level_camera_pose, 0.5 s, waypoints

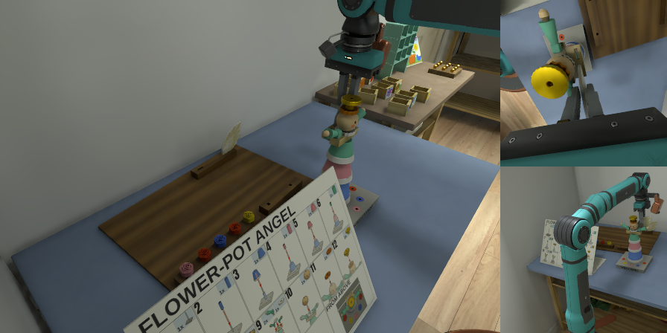R 226 311 701, 1 100 2, -72 0 69, 13. Base. Camera 586, 0 58 81, 100 -1 0
R557578425501600502428500569013 B500500500

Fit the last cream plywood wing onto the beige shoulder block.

R553560427502600503427500569019
